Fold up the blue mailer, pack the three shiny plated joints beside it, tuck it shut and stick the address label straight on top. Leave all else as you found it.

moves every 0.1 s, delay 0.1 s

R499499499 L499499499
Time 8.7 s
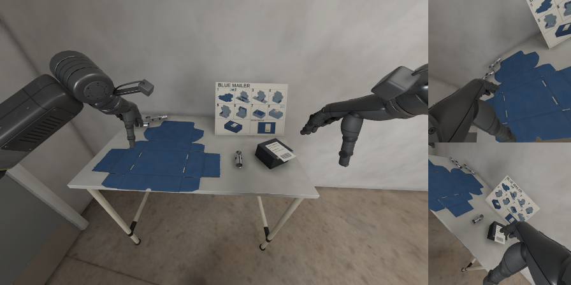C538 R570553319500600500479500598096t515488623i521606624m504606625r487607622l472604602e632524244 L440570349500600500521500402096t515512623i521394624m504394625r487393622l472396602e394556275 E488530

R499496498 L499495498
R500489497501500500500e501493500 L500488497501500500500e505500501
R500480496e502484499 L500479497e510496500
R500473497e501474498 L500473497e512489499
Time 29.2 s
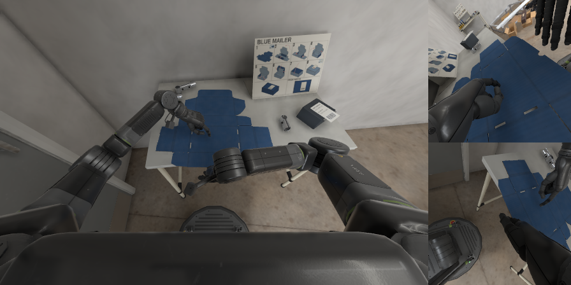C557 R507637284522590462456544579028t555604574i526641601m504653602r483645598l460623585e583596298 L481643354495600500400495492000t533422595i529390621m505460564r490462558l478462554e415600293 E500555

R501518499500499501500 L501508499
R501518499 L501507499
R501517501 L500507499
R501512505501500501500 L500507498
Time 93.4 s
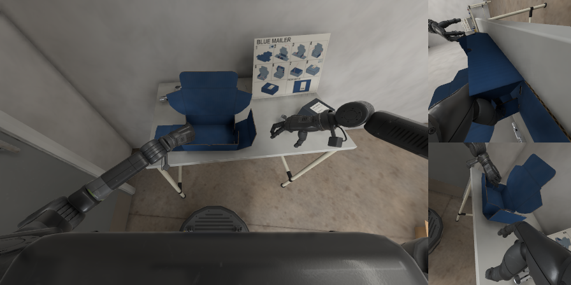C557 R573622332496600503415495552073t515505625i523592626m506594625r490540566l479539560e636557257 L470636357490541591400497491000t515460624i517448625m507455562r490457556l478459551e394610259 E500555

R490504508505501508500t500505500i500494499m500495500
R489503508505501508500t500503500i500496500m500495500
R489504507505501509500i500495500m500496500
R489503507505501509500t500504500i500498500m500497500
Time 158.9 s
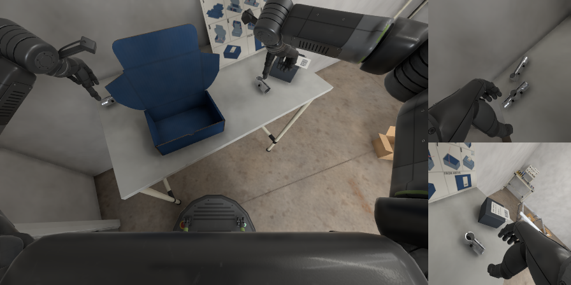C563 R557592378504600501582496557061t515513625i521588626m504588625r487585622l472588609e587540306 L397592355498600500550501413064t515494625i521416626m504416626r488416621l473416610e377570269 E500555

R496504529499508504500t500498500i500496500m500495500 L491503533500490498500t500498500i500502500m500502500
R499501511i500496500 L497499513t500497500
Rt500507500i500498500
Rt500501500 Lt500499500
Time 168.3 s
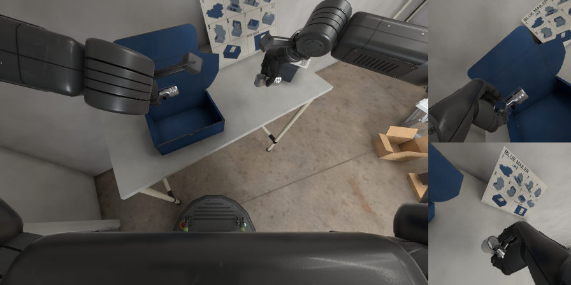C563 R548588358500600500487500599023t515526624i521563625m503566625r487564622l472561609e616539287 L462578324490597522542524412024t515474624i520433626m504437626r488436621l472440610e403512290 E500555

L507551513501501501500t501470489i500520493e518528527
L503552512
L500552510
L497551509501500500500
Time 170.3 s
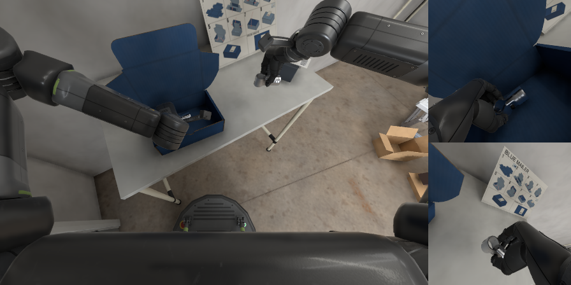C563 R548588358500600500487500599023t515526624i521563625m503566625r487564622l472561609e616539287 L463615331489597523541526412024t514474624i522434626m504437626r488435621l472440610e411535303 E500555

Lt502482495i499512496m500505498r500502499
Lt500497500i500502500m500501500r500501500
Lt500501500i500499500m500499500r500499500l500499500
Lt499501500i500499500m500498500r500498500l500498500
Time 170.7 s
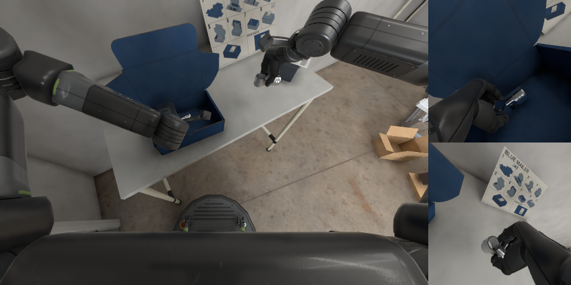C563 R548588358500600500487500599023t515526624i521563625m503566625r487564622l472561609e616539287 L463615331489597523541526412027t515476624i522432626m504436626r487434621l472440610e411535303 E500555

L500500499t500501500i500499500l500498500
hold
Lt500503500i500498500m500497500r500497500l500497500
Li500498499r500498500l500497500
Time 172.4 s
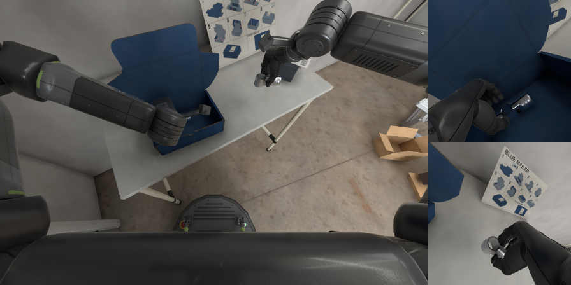C563 R548588358500600500487500599023t514526624i521562625m505566625r487564622l472561609e616539287 L463604330489597524541526412039t515480624i521426626m504427626r487426621l472424609e408527299 E500555

Re499502501 L493461473e487476483
L493459473t500504500i500496500m500496500r500496500l500497500e488474482
L499457482499499499500t500509500i500491500m500491500r500492500l501493500e492476482
R492496497501499500500 L505446494500498498500l501493500e497465478
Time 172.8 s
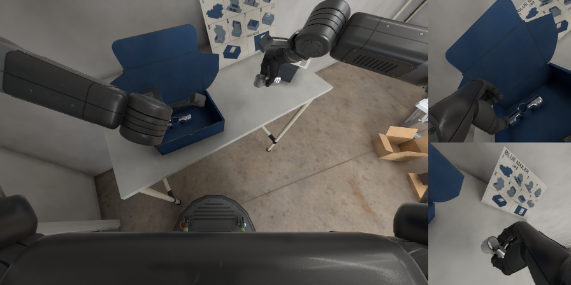C563 R548588358500600500487500599023t514526624i521562625m504566625r487565622l472561609e616539287 L460587321489597524541526412044t515482624i522424626m504424626r487423621l472422609e403516292 E500555

R474500487500496500500 L507444497499497498500e502459474
R456501480500493500500t501529489r501493497 L508444498499497499500l500498500e502462475
R449502477500492500500 L507445497499497499500r500499500
R448502477500493500500 L507444498499497498500
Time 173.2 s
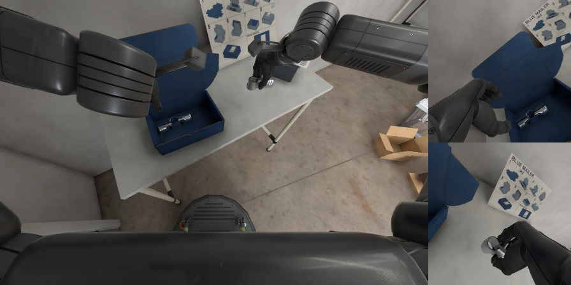C563 R536588353500600500481500598023t514526624i521562625m504566625r487565621l472561609e610538293 L463564320490597522545524414057t515489624i522418626m504418626r487418621l473415609e403501282 E500555

R450502477500493500500 L506445500499497498500
R450502477500493500500r500495498e468497521 L505447506500497497500
R449501477500492500500e466494520 L502451518500495497500
R449501476500492500500 L497459531499494496500
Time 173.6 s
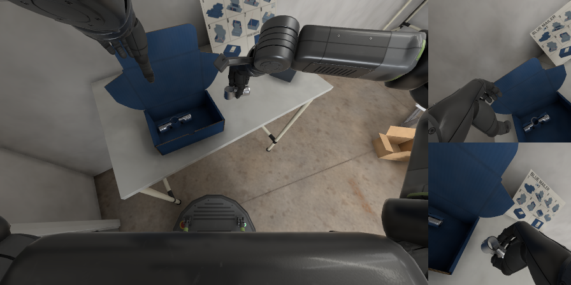C563 R515590343500600500471500596023t515526624i521562626m504566625r487565621l472561609e597537301 L466542321493598521549522416057t515489624i522418626m504418626r487417621l473415609e404496277 E500555

R450502477500493500500 L492471542498493495500e505500504
R452509479500493500500 L487482549499493495500e504504508
R456520485500494501500 L480489551499492495500e502508510
R466532491500495501500 L475496548500493496500e498511510
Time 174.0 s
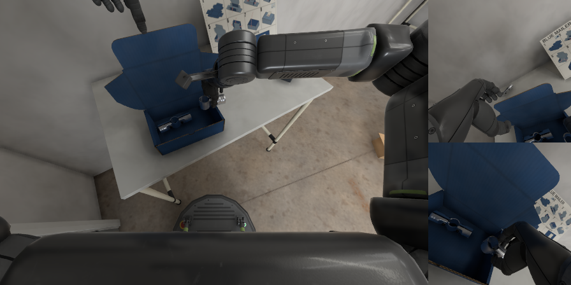C563 R493594334500600500460500592023t515526624i521562626m504566625r487565621l472561609e582539308 L461531342498599517560515421057t515489624i522418626m504418626r487417621l473415609e406497280 E500555

R479544499 L468503543500494496500
R490544503 L464508540500495496500
R497532503 L462511537500495497500
R500518501501500500500 L461512536500495497500
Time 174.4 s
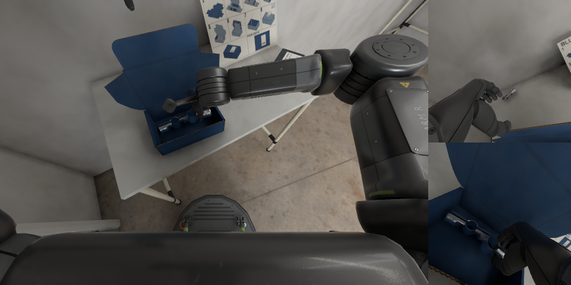C563 R486611335500600499458500591023t515526624i521562626m504566625r487565621l472561609e576549310 L447533359503599515567510426057t515489624i522418626m504418626r487417621l473415609e403503283 E500555

R501511499e499505500 L461513535500495497500
R501509498t500518495i499492497m501493497r501497499e499503500 L462517534500495497500
R501505499t500503500i500499500m500499500r500499500 L464524532500495498500
Rt500499500i500501500m500501500r500501500l500501500 L467532528500496498500
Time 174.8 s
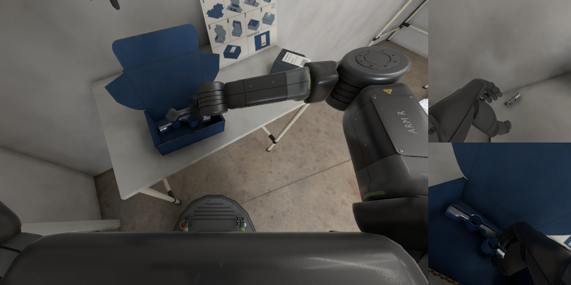C563 R486616335500600500458500591024t515526624i521563625m504566625r487565621l472561609e575551310 L433540372506599515572506430057t515489624i522418626m504418626r487417621l473415609e400511286 E500555

Rt500499500i500502500m500501500r500502500l500502500 L472538524500497498500
Rt500501499i500501500r500501500l500501500 L475542521500498499500
Rt500500499i500501500m500501500r500501500l500501500 L476544519500498499500
Rt500496500i500507500m500505500r500505500l500507500 L477544518500498499500
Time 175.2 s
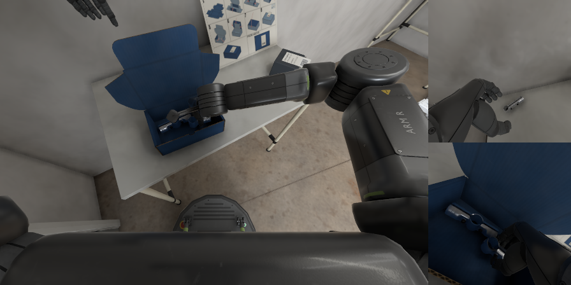C563 R486616335500600500458500591028t515523624i521564626m504568625r487566621l472563609e575551310 L420559383508599514575503433057t515489624i522418626m504418626r487417621l473415609e397521290 E500555

Rt500493500i500512500m500509500r500508500l499513500 L477544518500497499500e500521509
R502490499t500497501i500509500m500505500r500505500l500510500 L477544518500497499500e502521509
R502469499t500496500i500507500m500505500r500506500l501510500 L477544518500498498500e503522510
R505451499t500498500i500503500m500502500 L477544518500498499500
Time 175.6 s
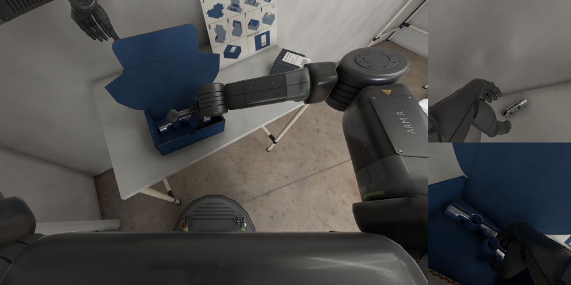C563 R487613335500600500458500591042t515518624i522575626m504575626r487573621l472575609e576548310 L411575390509599513577502436057t515489624i522418626m504418626r487417621l473415609e398529293 E500555

R512446498l501503500 L477543518501498499500
R523450498500501500500e522471491 L480537516501498499500
R537460498500502500500e533476486 L489521508
R548472498500504500500e541485482 L498505502
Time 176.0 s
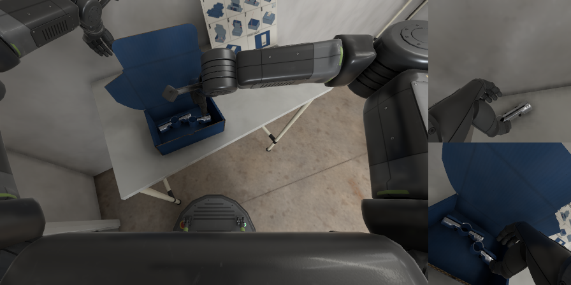C563 R495591334500600501459499591046t515517624i522577626m504577626r487577621l473579609e586537306 L402593397511599513578500438057t515489624i522418626m504418626r487417621l473415609e401538297 E500555

R555481497499506500500e546493478
R556486497499507500500e546497475
R555488497500508500500e543497472
R556489497500508499500e543499469
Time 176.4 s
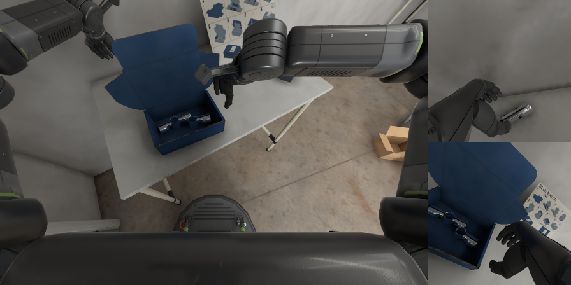C563 R514585334499600500467500594046t515517624i522577626m504577626r487577621l473579609e604535296 L402592398510598514578500438057t515489624i522418626m504418626r487417621l473415609e400538297 E500555

R557488497500508499500e541501466
R556489498500508500500e537502464
R556489498500508500500
R547490497500506500500
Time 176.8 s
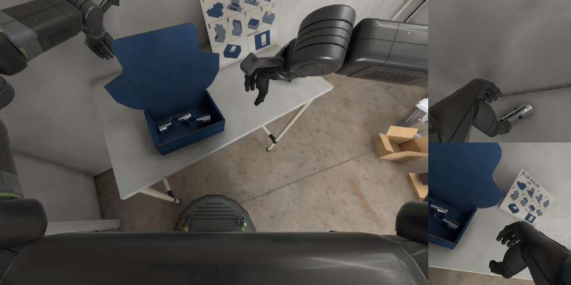C563 R538581333499600501478499598046t515517624i522577626m504577626r487577621l473579609e621535281 L402592398510599514578500438057t515489624i522418626m504418626r487417621l473415609e400538297 E500555

R527494498500504500500
R508497499
R500499500499500499500
hold
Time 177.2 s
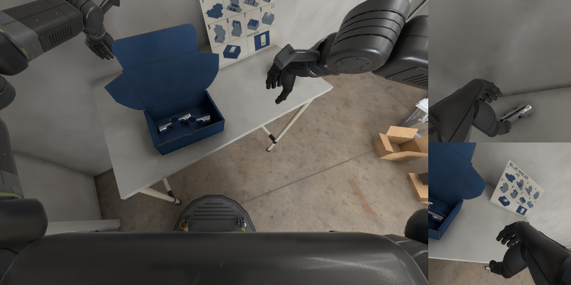C563 R547579333500600500483500598046t515517624i522577626m504577626r487577621l473579609e625536276 L402593398510599514578500438057t515489624i522418626m504418626r487417621l473415609e400538297 E500555

hold
R500499498 L500515499
L499532499
L498543499
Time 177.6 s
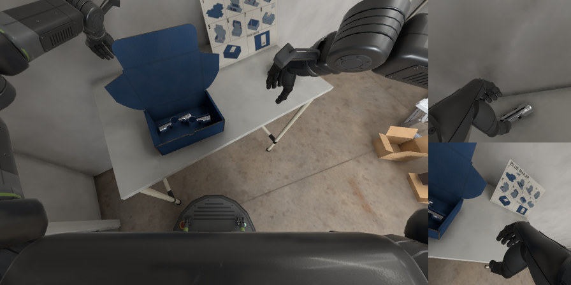C563 R547579333500600500482500598046t515517624i522577626m504577626r487577621l473579609e624536276 L401597398510599514578500438057t515489624i522418626m504418626r487417621l473415609e400542298 E500555

L498539500500499500500e505518504
L499530500e507512505
L500520499
L501514499
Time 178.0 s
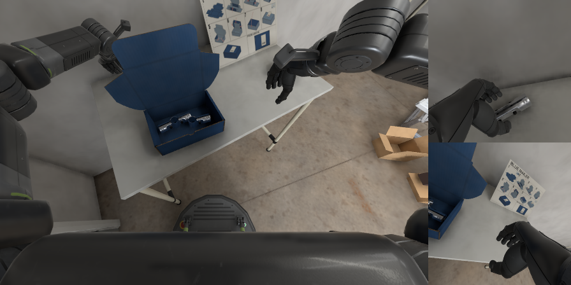C563 R547579332500600500482500598046t515517624i522577626m504577626r487577621l473579609e624536276 L401612398510599513579500439057t515489624i522418626m504418626r487417621l473415609e402547299 E500555

R500499499 L500513499
L500507499
hold
hold
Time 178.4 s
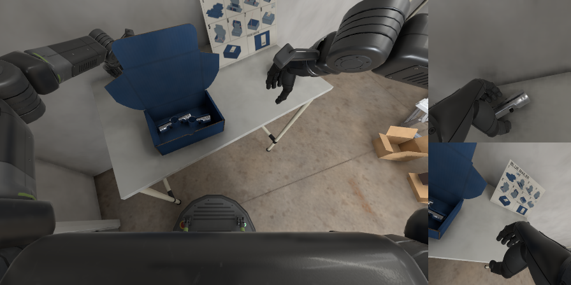C563 R547579332500600500482500598046t515517624i522577626m504577626r487577621l473579609e624536276 L401616398510599514579500439057t515489624i522418626m504418626r487417621l473415609e402549300 E500555

hold
Lt500495500i499504500m500505500r500505500l500506500
hold
Lt500495500i500505500m500506500r500505500l500505500
Lt500496500i500505500m500506500r500505500l500505500
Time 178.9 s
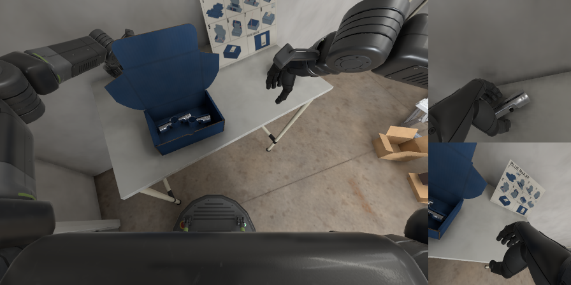C563 R547579332500600500482500598046t515517624i522577626m504577626r487577621l473579609e624536276 L401616398510599514579500439048t515485624i521422626m504423626r487422621l473421609e402549300 E500555

Lt500496500i500506500m500506500r500505500l500505500
Lt500496500i500506500m500506500r500505500l500505500
Lt500496500i500506500m500506500r500505500l500505500
Lt500496500i500507500m500506500r500505500l500505500
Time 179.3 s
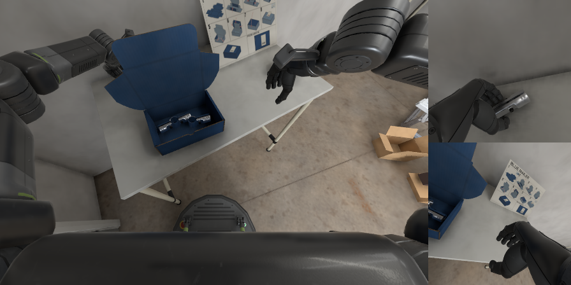C563 R547579332500600500482500598046t515517624i522577626m504577626r487577621l473579609e624536276 L401616398510599514579500439037t515480624i521428626m504430626r487428621l473427609e402549300 E500555

Lt500495500i500507500m500506500r500505500l500505500
Lt500495500i500507500m500506500r500505500l500505500
Lt500495500i500507500m500506500r500505500l500505500
Lt500495500i500507500m500506500r500505500l500505500
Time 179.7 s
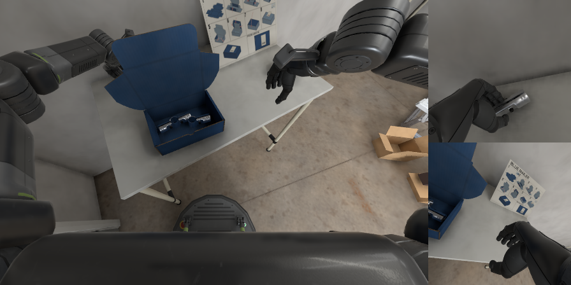C563 R547579332500600500482500598046t515517624i522577626m504577626r487577621l473579609e624536276 L401616398510599513579500439021t515474625i521438626m504438626r487435622l472434609e402549300 E500555

Lt500495500i500507500m500506500r501500500l500505500
Lt500499499i500502499m500506499r500499500l500505500
Lt500492498i500506498m500502499r500501500l500507500
Lt501480494i499511496m501504497r500502499l500508500
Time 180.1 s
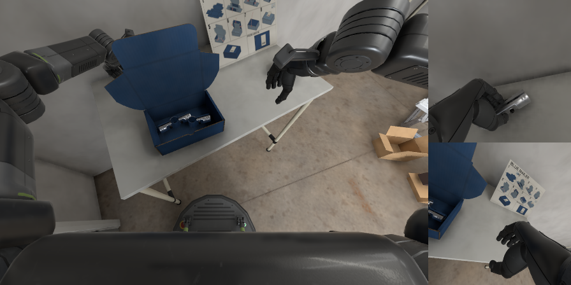C563 R547579332500600500482500598046t515517624i522577626m504577626r487577621l473579609e624536276 L401616398510599514579500439017t515474625i521442626m504443626r488435622l472440609e402549300 E500555

Lt503469489i499516494m501506496r500504499l501504500
Lt503466487i499518493m501507497r500504499
Li499519492m500508497l501503499
Ll501502499
